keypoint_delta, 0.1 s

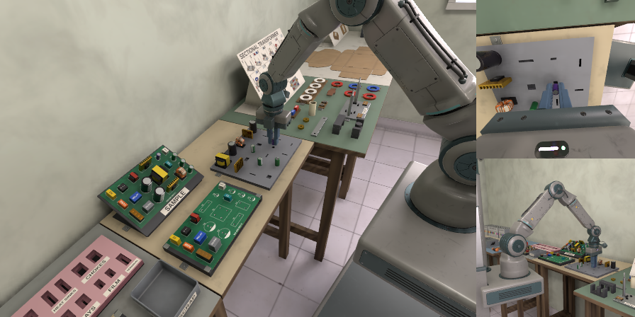R 78 555 779, 0 100 0, 87 0 -50, 11. Base. Camera 1398, -6 63 78, 100 9 0

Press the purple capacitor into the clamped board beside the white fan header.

R492472490509499492491499508
